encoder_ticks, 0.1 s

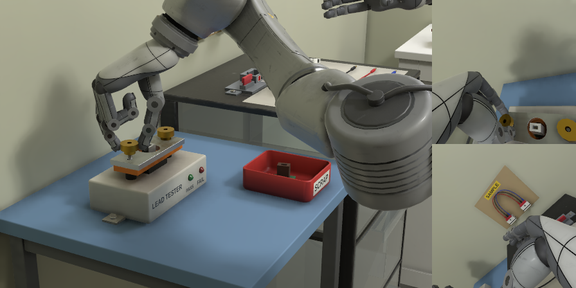R joints 11 43 9 130 61 -53 92, 611 -289 230, 34 93 -11, 92 -35 -14, 104, tips 9 -10 133, 25 112 135, 7 113 135, -11 113 131. L joints 64 32 -47 79 30 -94 73, 809 201 101, 0 0 -100, -88 -48 0, 10, tips 15 -32 134, 17 -67 135, 7 -49 68, -11 -47 60. Torso joints 639. Camera 343 1008 443, 36 -86 -35, -92 -38 -1
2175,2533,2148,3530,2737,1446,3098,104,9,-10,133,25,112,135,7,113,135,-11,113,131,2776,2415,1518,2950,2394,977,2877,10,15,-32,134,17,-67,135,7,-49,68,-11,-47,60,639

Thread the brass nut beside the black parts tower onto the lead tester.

2175,2532,2148,3531,2737,1446,3098,104,9,-10,133,25,112,135,7,113,135,-11,113,131,2766,2425,1518,2962,2404,1009,2837,0,17,-47,130,19,-55,131,7,-48,68,-11,-46,61,639
